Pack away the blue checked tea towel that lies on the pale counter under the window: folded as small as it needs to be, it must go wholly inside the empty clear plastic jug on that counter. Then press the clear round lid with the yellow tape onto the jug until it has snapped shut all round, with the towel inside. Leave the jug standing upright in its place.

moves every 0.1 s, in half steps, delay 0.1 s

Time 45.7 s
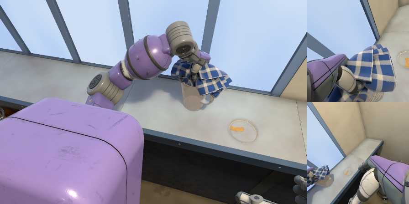C551 R543585272465566566594527523096t515488623i521606624m504606625r487607622e561592179 L533631382495600495428493431006t522464623i521439624m507448628r487451622e455622363

Lm498494500r501494500
Lt495522502i500491501m499494500r501494500
Lt498510500i500491500m498494499r501494500
Li500491501m499494500r501494499
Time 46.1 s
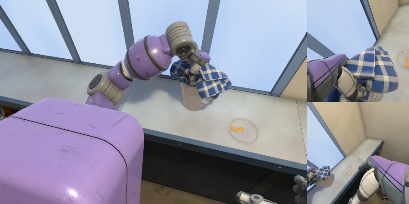C551 R543585272465566566594527523096t515488623i521606624m504606625r487607622e561592179 L533632382495600495428493431035t516485625i521429625m505442627r488444622e455622363

Li500492500m499494500r500494499
Lm500494499r500494499
Lm500494499r499492500
Lm500494499r499491501
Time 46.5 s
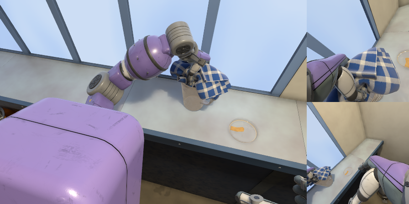C551 R543585272465566566594527523096t515488623i521606624m504606625r487607622e561592179 L533632382495600495428493431044t515487624i521420626m504434626r489437621e454622363

Lm500493499r499491501
Lm500493499r500491501
Lm500492500r500491500
Lm500492500r500492500
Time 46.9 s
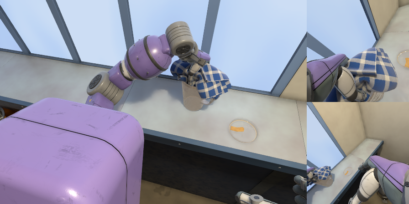C551 R543585272465566566594527523096t515488623i521606624m504606625r487607622e561592179 L533631382495600495428493431049t515487624i521420626m504426625r488426622e454622363

Lr499492499
L500498500r499492499
L500488500r498492499
L500478500
